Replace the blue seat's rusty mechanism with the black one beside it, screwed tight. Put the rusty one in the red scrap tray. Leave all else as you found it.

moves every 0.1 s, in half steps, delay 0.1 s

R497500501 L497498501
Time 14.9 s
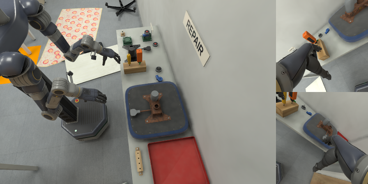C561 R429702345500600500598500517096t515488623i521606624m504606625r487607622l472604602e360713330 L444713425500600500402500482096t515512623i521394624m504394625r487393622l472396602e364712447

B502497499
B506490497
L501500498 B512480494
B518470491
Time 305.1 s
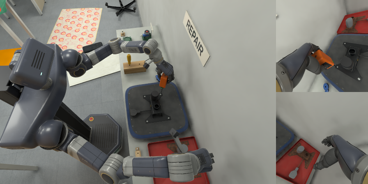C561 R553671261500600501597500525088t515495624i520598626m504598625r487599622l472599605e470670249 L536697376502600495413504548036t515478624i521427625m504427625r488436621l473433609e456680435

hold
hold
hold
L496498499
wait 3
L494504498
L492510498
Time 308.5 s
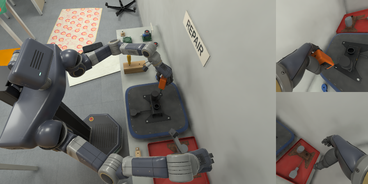C561 R553671260500600501597500525088t515495624i520598626m504598625r487599622l472599605e470670249 L535701375502600494413505548035t515477624i521427625m504427625r488435622l473433609e456683435

hold
hold
L499506504r501500500
L499492504
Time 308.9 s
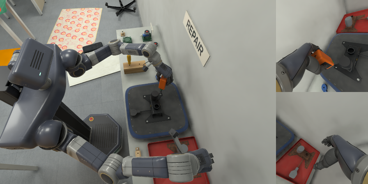C561 R553671260500600501597500525088t515495624i520598626m504598625r487599622l472599605e470670249 L535701375502600494413505548036t515477624i521427625m504427625r488437621l473433609e456683435

L499484504499498502500e503486499
L499478502e503482499
L497480501
hold
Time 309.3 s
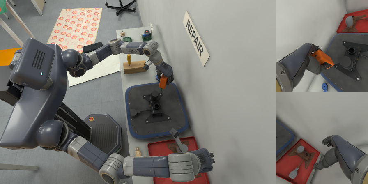C561 R553671261500600500597500525088t515495624i520598626m504598625r487599622l472599605e470670249 L536699376501600494412504548036t515477624i521427625m504427625r488436621l473433609e456680435

hold
hold
hold
hold
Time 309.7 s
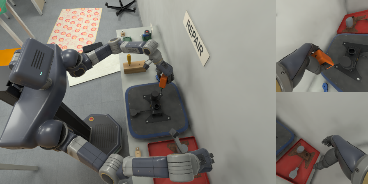C561 R553671261500600501597500525088t515495624i520598626m504598625r487599622l472599605e470670249 L536698376501600494412504548036t515477624i521427625m504427625r488436621l473433609e456680435

hold
L494504498
L495510496
L497510497
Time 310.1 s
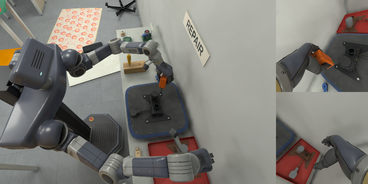C561 R553671261500600501597500525088t515495624i520598626m504598625r487599622l472599605e470670249 L535699376501600495412504548036t515477624i521427625m504427625r488436621l473433609e456681435

L498508499
L498508499
L496510501
L496512501
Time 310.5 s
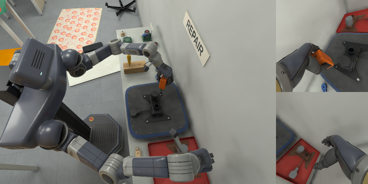C561 R553671261500600501597500525088t515495624i520598626m504598625r487599622l472599605e470670249 L535701375502600494412504548036t515477624i521427625m504427625r488436621l473433609e456683435

L497516501
Lt505462485r500502500
L499518502
hold
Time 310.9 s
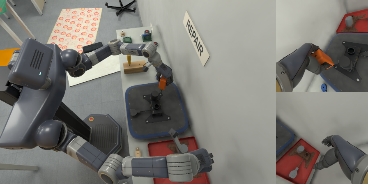C561 R553671260500600501597500525088t515495624i520598626m504598625r487599622l472599605e470670249 L535702375502600494412505547035t517477624i521426625m504428625r488437621l473433609e455683435

Li499526492r500497501
hold
Lt499462486i500527492r500495501
L497514501
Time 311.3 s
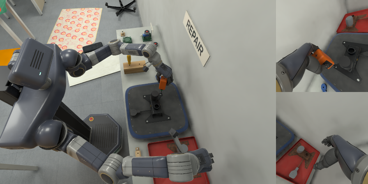C561 R553671261500600501597500525088t515495624i520598626m504598625r487599622l472599605e470670249 L535702375502600494412505547034t524478624i519426625m503431624r488435622l473433609e455683435

Lt493462485m501508498r500501499
Lt489462486r500505498
Lt485462485m501505499
Lt483462485i502527492
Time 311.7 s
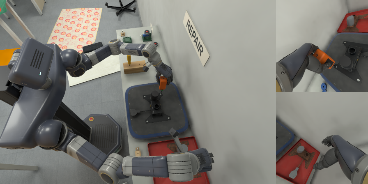C561 R553671261500600501597500525088t515495624i520598626m504598625r487599622l472599605e470670249 L535702376502600494411505545033t530477624i519426625m503433624r488438620l473433609e455684436

Lt482462484r500500501
Lt481462484r500498501
hold
Lt480462484m502505499r500496501
Lr500498500
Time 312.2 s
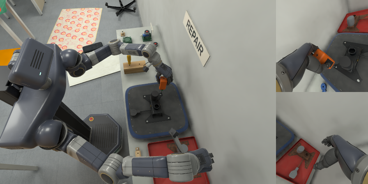C561 R553671261500600501597500525088t515495624i520598626m504598625r487599622l472599605e470670249 L535702376502600494411505545033t528477624i519426625m504433624r488436621l473433609e455684436

Lr500501500
hold
Lr500503499
L496508499501496503500r500499500
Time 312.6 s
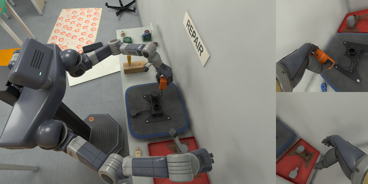C561 R553671260500600501597500525088t515495624i520598626m504598625r487599622l472599605e470670249 L535702375502600494411505545033t527477624i519426625m504432624r488437621l473433609e455683436

L496500499501480503500
L498498499501472503500e503486499
L498498499500468500500i501527492r500501500
L497498501500468500500
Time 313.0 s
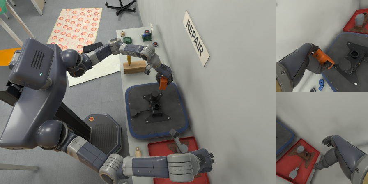C561 R553671260500600501597500525088t515495624i520598626m504598625r487599622l472599605e470670249 L535702375503600495403504523035t519478624i521426625m505429625r488436621l473433609e456681435

L499496502500468500500t489462484i500526492m501510497
L499496502500466500500e509478490
L497494501500466500500t493462485i499524493
L497492501500468500500
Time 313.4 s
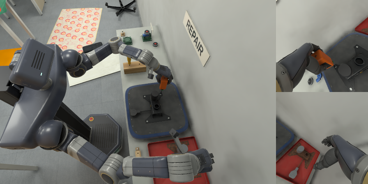C561 R553671260500600501597500525088t515495624i520598626m504598625r487599622l472599605e470670249 L535702375504600495400504495035t509477623i524427625m506426626r487436622l473433609e458677433

L497490501500470500500
L497490501502472501500t502464486i497521493m499514496r500501499
L496490501500474500500t506464487i497520494
L496490501500478500500t509464487m498515496r500504499
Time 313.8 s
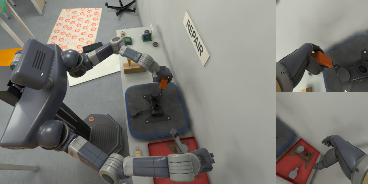C561 R553671261500600501597500525088t515495624i520598626m504598625r487599622l472599605e470670249 L536701375505600496404504472034t500477622i524431625m507426626r487434622l473433609e460674430

L496494499501482503500t513464488r501506498
L498496499502488501500t515464488
Lt515463487i497519494m499516495
Lt514462486i497520493
